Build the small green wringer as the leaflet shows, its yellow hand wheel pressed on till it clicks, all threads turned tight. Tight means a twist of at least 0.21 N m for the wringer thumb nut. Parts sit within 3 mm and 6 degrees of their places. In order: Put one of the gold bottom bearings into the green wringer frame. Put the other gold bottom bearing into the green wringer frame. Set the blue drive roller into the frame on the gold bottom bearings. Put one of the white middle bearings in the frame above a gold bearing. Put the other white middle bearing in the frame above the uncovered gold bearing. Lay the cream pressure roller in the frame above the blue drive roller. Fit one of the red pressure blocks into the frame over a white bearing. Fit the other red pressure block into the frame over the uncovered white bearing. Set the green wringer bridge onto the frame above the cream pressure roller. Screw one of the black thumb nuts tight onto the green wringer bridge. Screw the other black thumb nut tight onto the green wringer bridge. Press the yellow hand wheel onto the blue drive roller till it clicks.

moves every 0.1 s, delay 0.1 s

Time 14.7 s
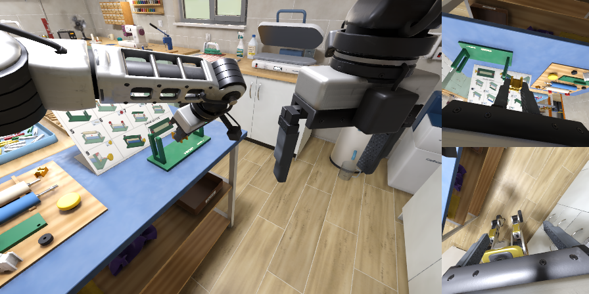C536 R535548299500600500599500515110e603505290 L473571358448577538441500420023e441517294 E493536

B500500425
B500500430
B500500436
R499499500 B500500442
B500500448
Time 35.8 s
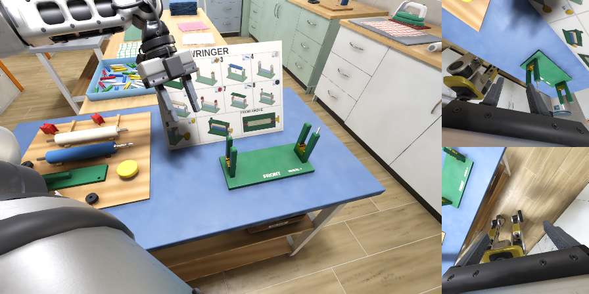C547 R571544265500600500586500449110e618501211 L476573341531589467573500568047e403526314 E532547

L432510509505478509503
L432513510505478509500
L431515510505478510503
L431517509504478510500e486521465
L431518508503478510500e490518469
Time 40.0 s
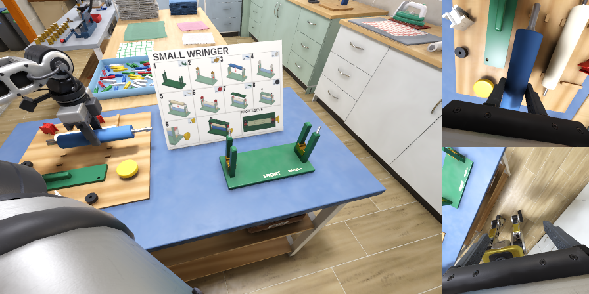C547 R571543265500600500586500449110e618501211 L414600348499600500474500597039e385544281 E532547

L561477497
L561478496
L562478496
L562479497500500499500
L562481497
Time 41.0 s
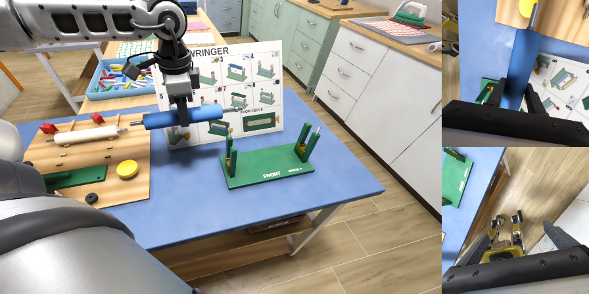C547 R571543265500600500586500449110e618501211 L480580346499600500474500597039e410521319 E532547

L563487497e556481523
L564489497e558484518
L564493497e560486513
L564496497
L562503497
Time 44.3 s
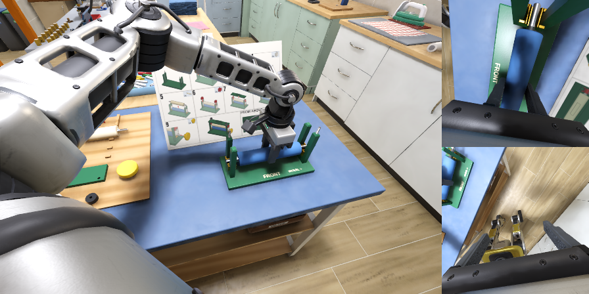C547 R571544265500600500586500449110e618501211 L534612344500600500474500597039e468529335 E532547

hold
hold
hold
hold
hold
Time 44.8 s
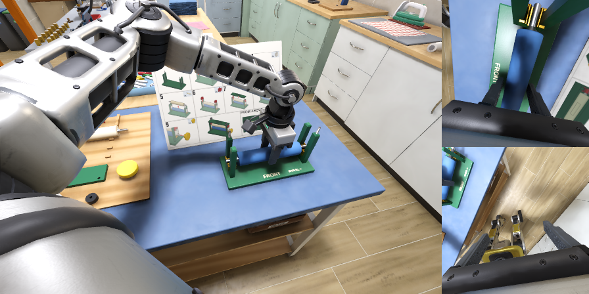C547 R571544265500600500586500449110e618501211 L534612344500600500474500597048e468529335 E532547

L500487500
L500473500
L500459500
L498453499e492475498
L488449497500499502500e486470497
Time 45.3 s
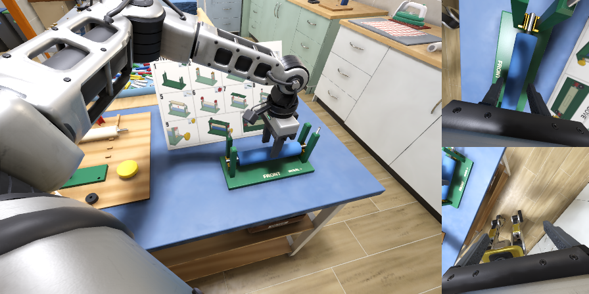C547 R571544265500600500586500449110e618501211 L534602344500600500474500597048e466524335 E532547

L474451494499498505497
L456462489498498507500
L442476486497497508500
L435487484497497509500
L433493484497497508500
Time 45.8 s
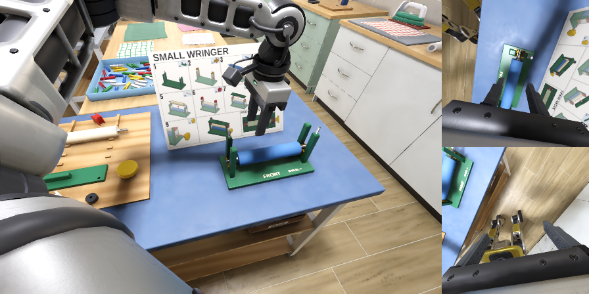C547 R571544265500600500586500449110e618501211 L517580340492600498471500596045e451512333 E532547

L432498483498498508500
L432502483498498508500e446505485
L433505483497498507500e447510481
L433507484497498507497
L432508484497497507500
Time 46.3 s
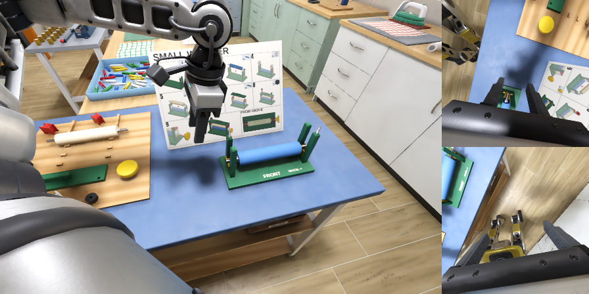C547 R571543265500600500586500449110e618501211 L482578330480598493467500595045e422514326 E532547

L433509483498497507500
L433511483498498507500
L435512484497498507500
L444511486497498507500
L454510488498499506500e476525462
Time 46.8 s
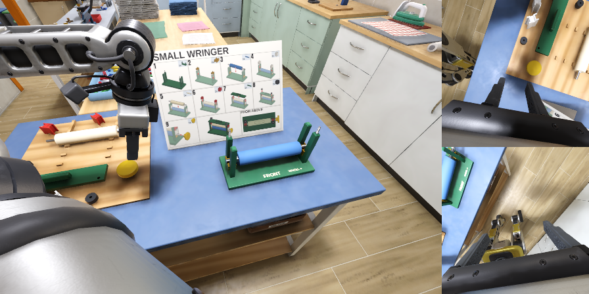C547 R571543265500600500586500449110e618501211 L447583321470595488463500593042e395531306 E532547

L459509490498499505500e479511463
L452510488498498505500e480503455
L442513486498498506500e479495445
L437516484498498507500e483483444
Re500500501 L436517483498498507500e489469449
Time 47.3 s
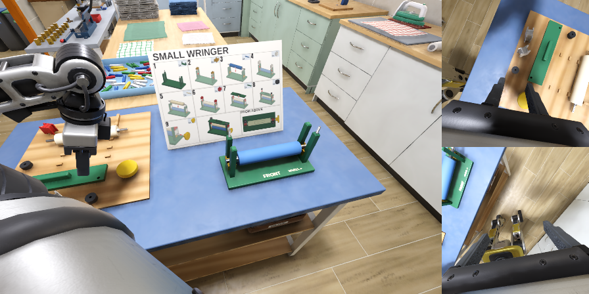C547 R571543265500600500586500449110e618501211 L421589314462591483460501592042e384537281 E532547

L437518484497498507500e497461462
L439520485497498508500e500467473
L451519487497498507500e501483484
L466517490498498506500
L482512494
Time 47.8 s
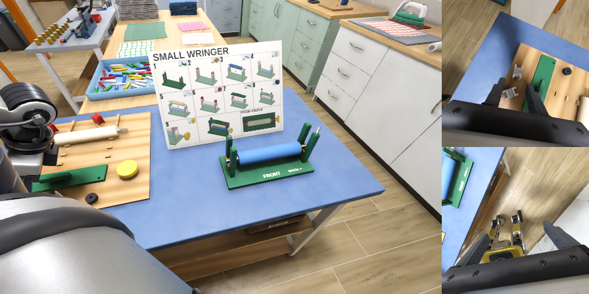C547 R571543265500600500586500449110e618501211 L390598305451584476457500590042e382523262 E532547

L493505498
hold
hold
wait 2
L501501500
L501501501
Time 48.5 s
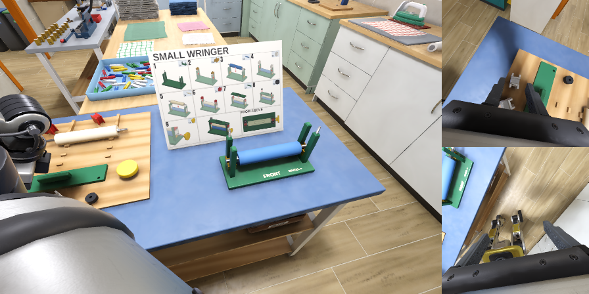C547 R571543265500600500586500449110e618501211 L385601303449582475456500590042e382522261 E532547

hold
hold
hold
L496510499499500501500
L492519498
L491524498
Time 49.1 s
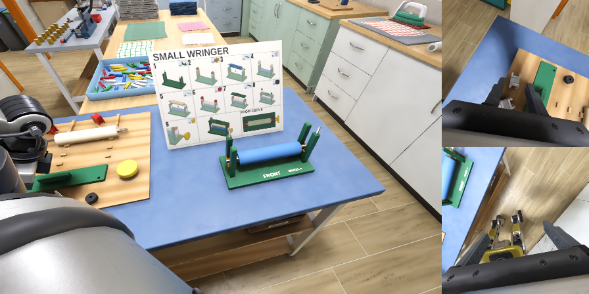C547 R571543265500600500586500449110e618501212 L385603303449582475456500590042e382522263 E532547

L492524498e500506508
L494520498
L496514498
L498507498
hold
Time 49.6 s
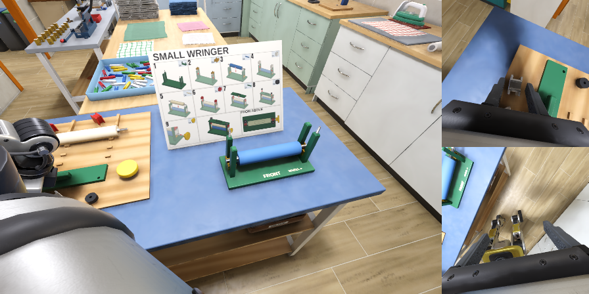C547 R571543265500600500586500449110e618501211 L381614302448582474456500590042e382524267 E532547

L500501500
L500500500500500500467
hold
hold
hold
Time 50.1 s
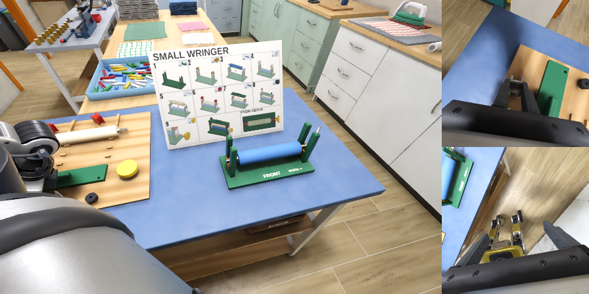C547 R571543265500600500586500449110e618501211 L381615302448582474456500590023e382524267 E532547

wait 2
Le501497504
L500500501e503490511
Le504485514
Le505485515
Le506485516
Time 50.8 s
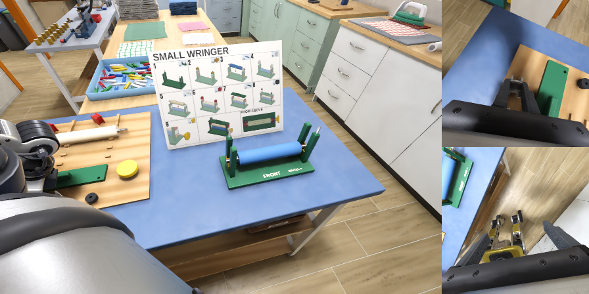C547 R571543265500600500586500449110e618501211 L381615302448582474456500590023e383520271 E532547

Le506486514
Le507487514
Le507487514
Le507488514
Le508489515
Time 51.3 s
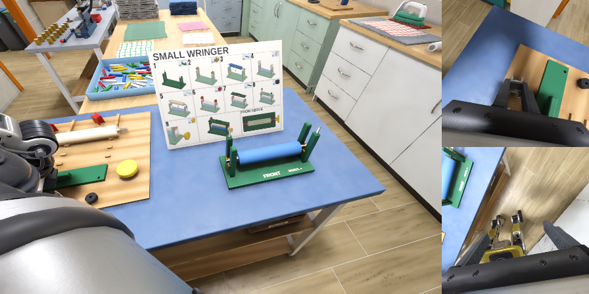C547 R571543265500600500586500449110e618501211 L381615302448582474456500590023e386513279 E532547

L500500500e509489515
Le509489515
Le509490514
Le510491515
Le511491515
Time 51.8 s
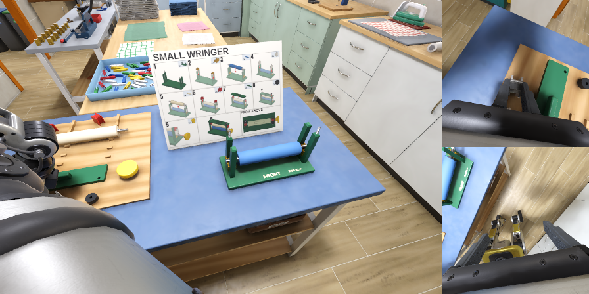C547 R571543265500600500586500449110e618501211 L381615302448582474456500590023e390507286 E532547

Le511492515
Le511492514
L500492499
L501479497500499500500
L510465493500495500500e512469487
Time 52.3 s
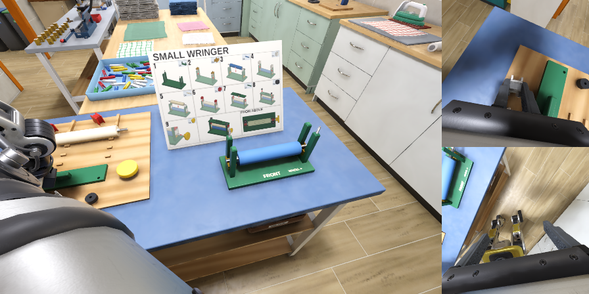C547 R571543265500600500586500449110e618501211 L381612302448582474456500590023e395502293 E532547

L523456487500489500500
L537455488500485500500
L548460493500483500500
L555466499499483500500
L559471504499483500500
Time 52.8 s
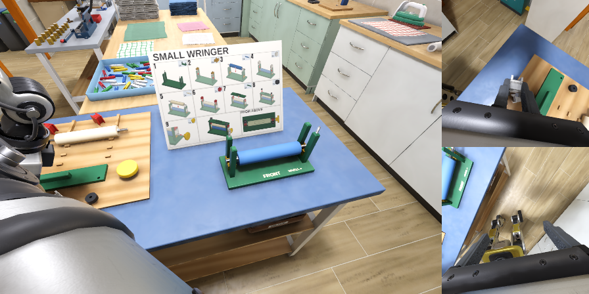C547 R571543265500600500586500449110e618501212 L399591298455582464437499577023e402486284 E532547

L561476507499482500500
L562480509500482500500
L563483512500483500500
L564485514500483499500e505520534
L565487515500482499500e514517538
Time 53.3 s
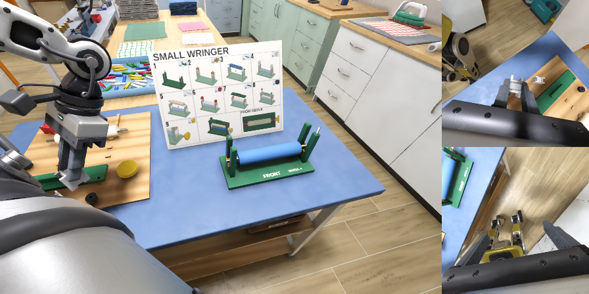C547 R571543265500600500586500449110e618501212 L431579303468582452416499555023e402490292 E532547

L565489516500482499500e523510538
L565490518500482499500e533501535
L564492520500482499500e541494531
L565493522500482499500
L565495523500482499500
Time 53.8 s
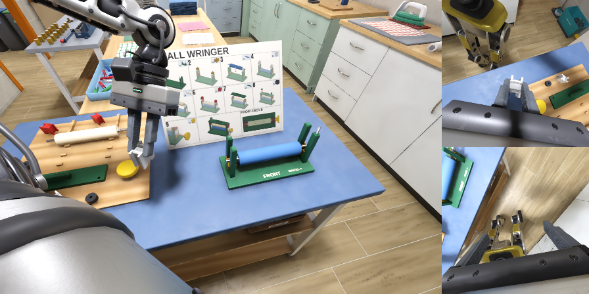C547 R571543265500600500586500449110e618501211 L464573313484582444404499527023e417492311 E532547

L565497525501481499500e535511525
L563498526501480499500e529518524
L560501529500479499500e530519521
L557504532500479499500e532518519
L544508530501481499500e525516514
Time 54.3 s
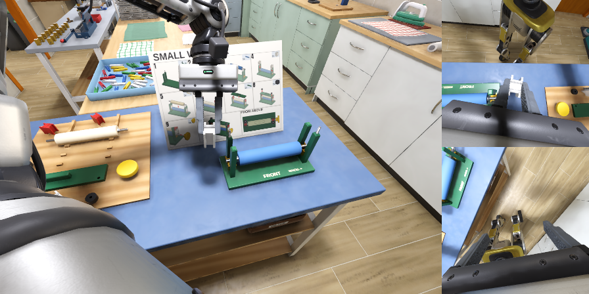C547 R571543265500600500586500449110e618501211 L497572326503582442400499493023e437496324 E532547

L527510526501484499500
L512508518501489499500
L504504509
hold
hold
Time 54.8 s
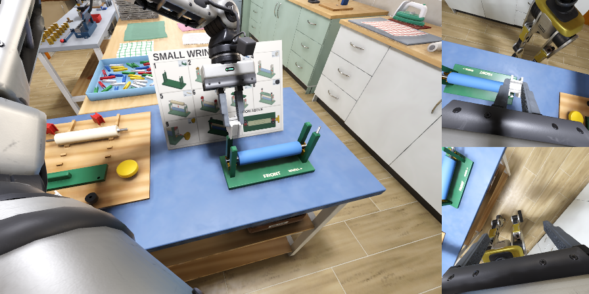C547 R571543265500600500586500449110e618501211 L507575336515582445403500474023e445501328 E532547

hold
hold
L499500500
hold
L499500500
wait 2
L500489500
L500478500
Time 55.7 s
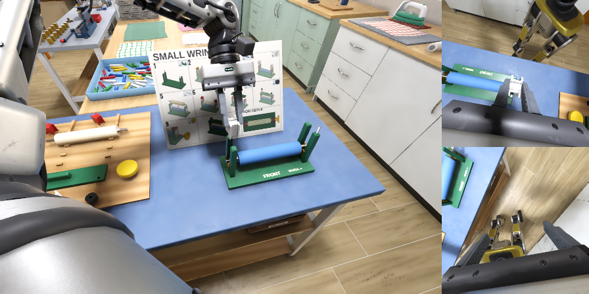C547 R571543265500600500586500449110e618501211 L507575336515582445403500474023e445501328 E532547

L500464500
L500455499e493489493
L500450500e492492494
L500452501e496491494
L500462500
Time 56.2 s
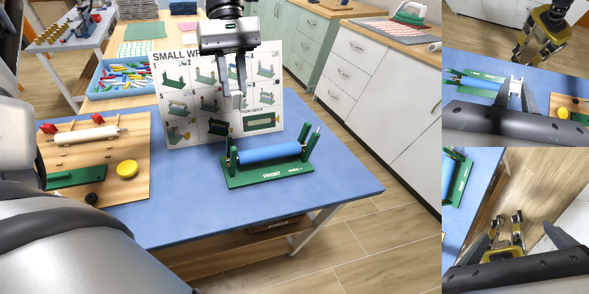C547 R571543265500600500586500449110e618501211 L507554336515582445403500474023e441496325 E532547

L500474499
L500487500
hold
L501500500
hold
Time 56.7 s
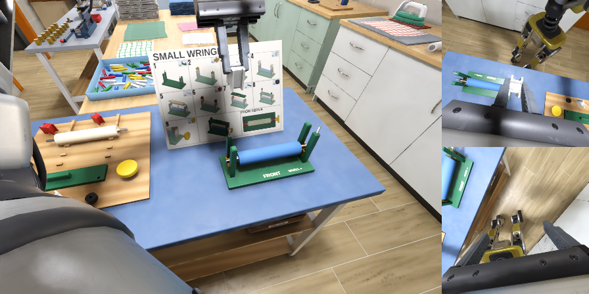C547 R571543265500600500586500449110e618501211 L507544336515582445403500474023e441492323 E532547

hold
hold
R500502500 L500502500
R500508500e500507500 L500509500e500509501
R500517500e500516499 L499517500e500518501
R500524500e500522500 L499524500e500523501
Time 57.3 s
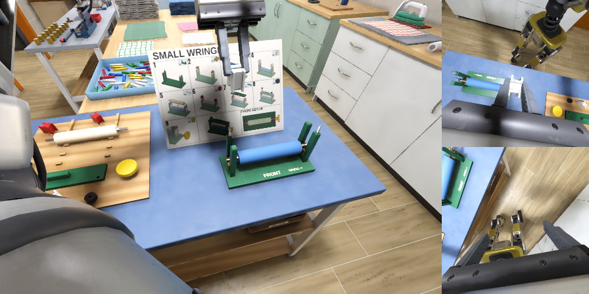C547 R571544265500600500586500449110e618500212 L507545336515582445403500474023e442492323 E532547

R500527500e501524500 L500526500e501523501
R500524500e501523500 L500524500e501522501
R500521500e500521500 L500521500e501521500
R500519500e500521500 L500519500e501521500
R500516500e499520500 L500516500e501520499
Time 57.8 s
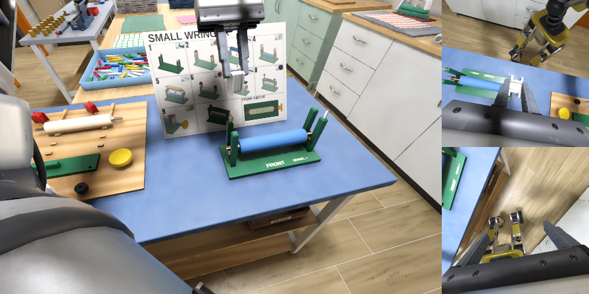C547 R571545265500600500586500449110e618500211 L507546336515582445403500474023e441492323 E532547

R500509500e499512500 L500508500e501513499
R500502500
L500499500500500500500
L500501500
hold
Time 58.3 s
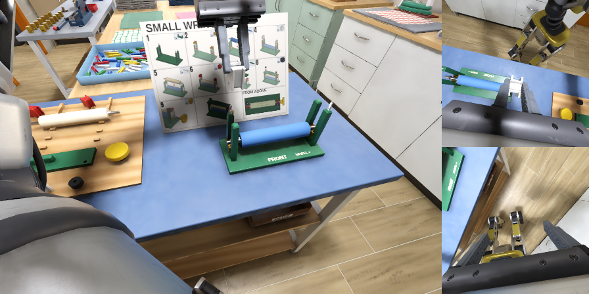C547 R571543265500600500586500449110e618501211 L507544336515582445403500474023e442492323 E532547

hold
L500509499
L500519499
L500528500
L500531500
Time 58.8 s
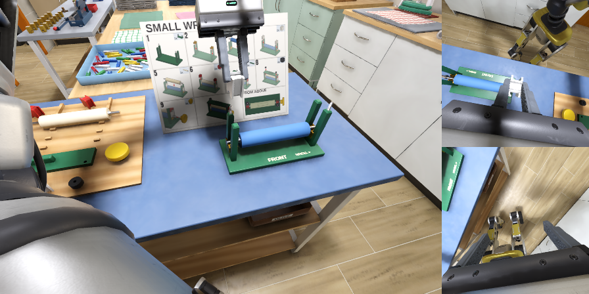C547 R571543265500600500586500449110e618501211 L507549336515582445403500474023e441493323 E532547

L500523500
L500509500500500500500
hold
hold
hold
L500509501
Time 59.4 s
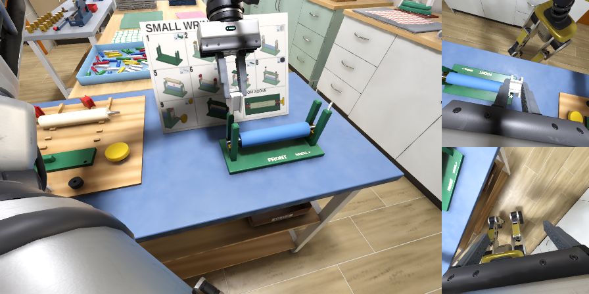C547 R571543265500600500586500449110e618501211 L507557335514582444403500474023e442496325 E532547

L500517501
L499519501
L499516501
L500515500
L500515500
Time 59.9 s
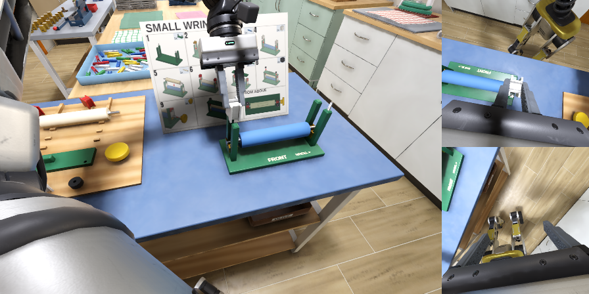C547 R571543265500600500586500449110e618501211 L507564336515582444403500475023e442499327 E532547

L500518500e500509505
L500521500
L500523500
L500523500
L500520500
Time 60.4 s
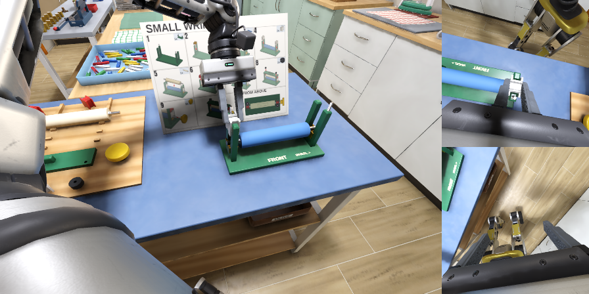C547 R571544265500600500586500449110e618501211 L507574336514582444403500475023e443503329 E532547

L500518500
L500513500
L500509500
L500505500
L500502500
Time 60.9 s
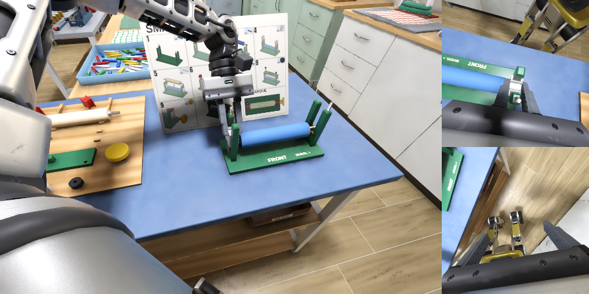C547 R571544265500600500586500449110e618501211 L507583336515582444403500475023e445506331 E532547

hold
hold
L500500500500500500510
L500500500500500500508
hold
hold
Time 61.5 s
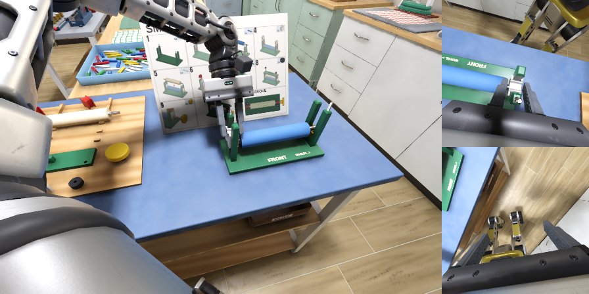C547 R571544265500600500586500449110e618501211 L507583336515582444403500475031e445507331 E532547

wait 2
L500487500
L500473499500501500500
L499462496502504500500
L495458491503508500503e491481489
L480462481508519501500e483479485
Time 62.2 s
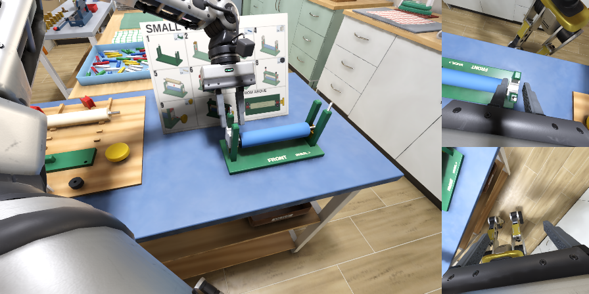C547 R571544265500600500586500449110e618501211 L507574335513582445403500477031e443502328 E532547

L461471474512530501500e472479481
L447482474514536499500e459485479
L439491478514536498503e448497477
L435497483513535496500e439513476
L436500486511533495500e434531475
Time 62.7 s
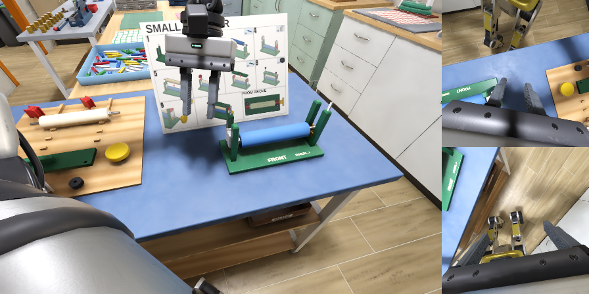C547 R571543265500600500586500449110e618501211 L486560323490592463404500527037e426494318 E532547

L442503488509530494500
L447505490508526495500
L460505493506520496500
L480503496503511498500e483531489
Le496499494
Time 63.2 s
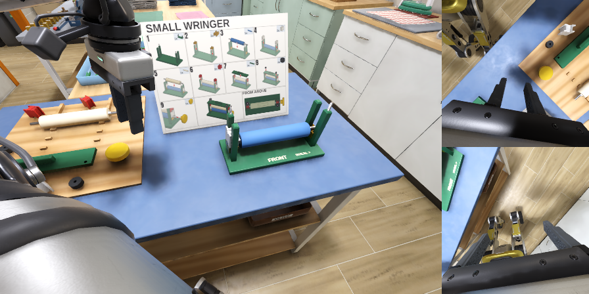C547 R571543265500600500586500449110e618501211 L458561317487598487429500570037e397520305 E532547

L500500500e499484494
Le500480493
Le500477491
Le501475490
Le503472488
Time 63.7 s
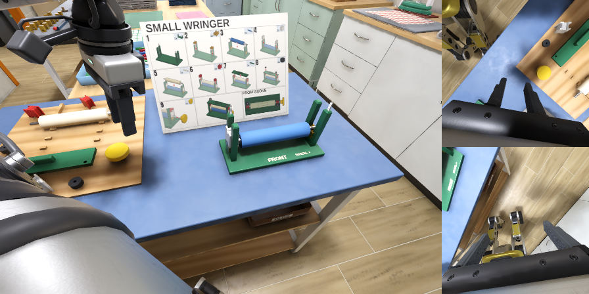C547 R571543265500600500586500449110e618501211 L456561316487598488431500572037e395514301 E532547

Le505468486
L500500500500500500503e506466484
L491501499501505498500e498480478
L479503497503511497500e485495467
L471504495504514495500e482498455
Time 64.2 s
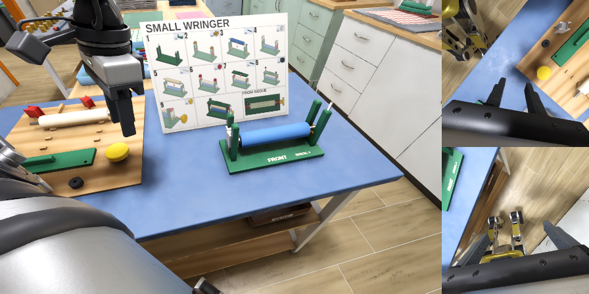C547 R571543265500600500586500449110e618501211 L455561316487598488433500574040e396499293 E532547

L470504495503515495500e486493449
L464505495503518494500e490491438
L454508493504523492500e490502426
L447510492504527490500
L445512492503530489500
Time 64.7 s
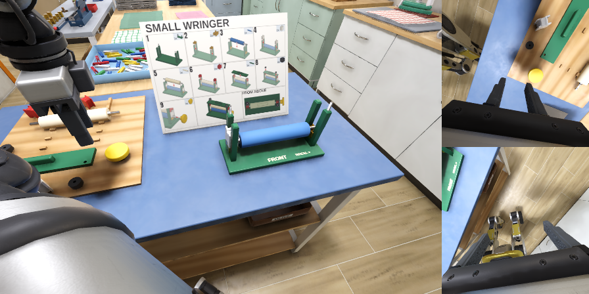C547 R571543265500600500586500449110e618501211 L436564313496600498459500591040e390498262 E532547

L443515493502531489500e494537450
L442518493500533488500e493543468
L442521493498534488500e493539486
L447524496497535488500
L456525499495534488500e492513519
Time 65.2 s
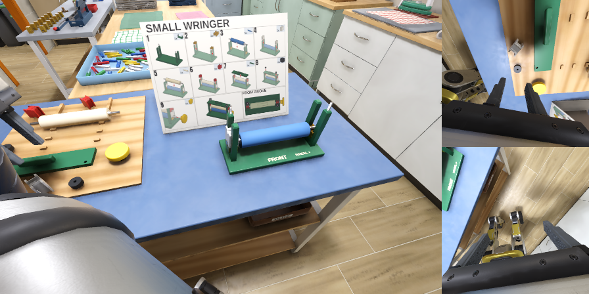C547 R571543265500600500586500449110e618501211 L407573309519598498515499599040e386517239 E532547

L472523502495527491500e493504524
L486518504496518495500e495502521
L495509503498509499500e497503513
L499502501499503500500
hold
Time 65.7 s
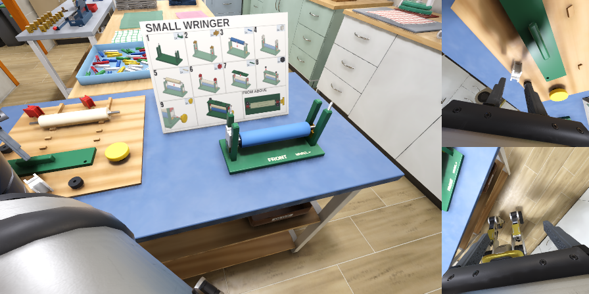C547 R571543265500600500586500449110e618501211 L394583309529594482554499584040e383522247 E532547

hold
L503510499500501501500
L506521498500502501500
L507526496
L507525495
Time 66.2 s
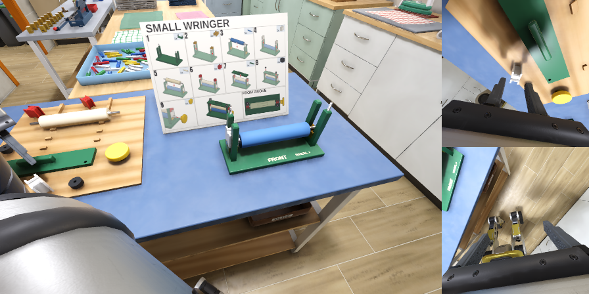C547 R571543265500600500586500449110e618501211 L395587309528594481555500583040e383523248 E532547

L506520496
L504515497
L503508499
hold
L500500500
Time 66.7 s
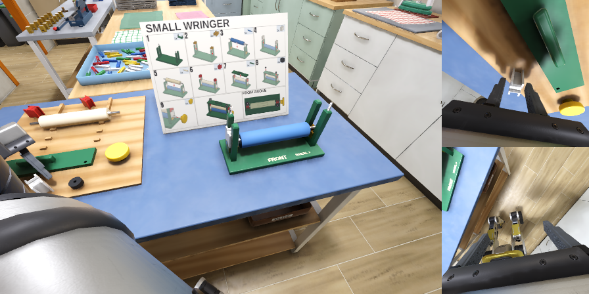C547 R571543265500600500586500449110e618501211 L398597307528594481555500583040e383524248 E532547

L499500500500500500470
hold
hold
hold
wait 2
L500488502500498500500
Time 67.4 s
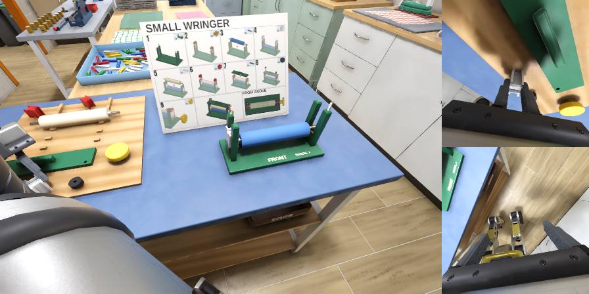C547 R571543265500600500586500449110e618501211 L397597307528594481555500583023e383524248 E532547

L503476507500495501500
L517471519502485504500e500496502
L532471530503476507500
L544472532504473510500
L551475528503474511500
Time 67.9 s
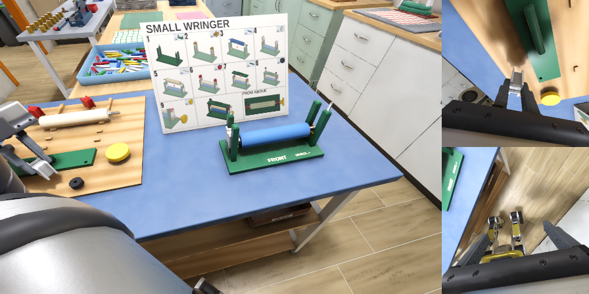C547 R571544265500600500586500449110e618501211 L404586315526596489537501593023e383522250 E532547

L554477524503475511500e500493535
L555479521502476510500
L556480519501477509500
L557480518500477508500
L557482516499478506500
